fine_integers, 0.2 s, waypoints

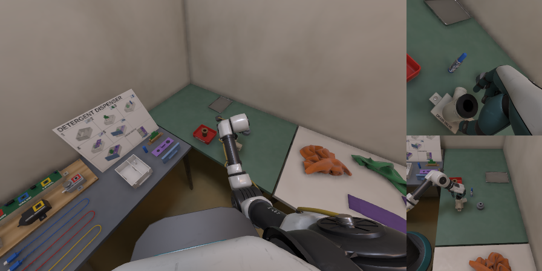R 548 -287 109, 0 0 -100, 84 -55 0, 38, tips 14 10 125, 15 81 125, 7 44 74, -10 40 66, -21 39 60. Base. Camera 70 -16 719, 63 -11 -77, -17 -98 0
54767,-28736,10878,-27609,-14897,-25,3780,1448,962,12502,1450,8120,12542,656,4362,7418,-960,3997,6585,-2125,3914,5975,0,0,0

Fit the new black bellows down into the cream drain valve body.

54813,-28746,12967,-27659,-14916,-11,4300,1448,1062,12402,1450,8220,12542,653,4364,7434,-970,4016,6510,-2095,3929,5909,-17,14,6
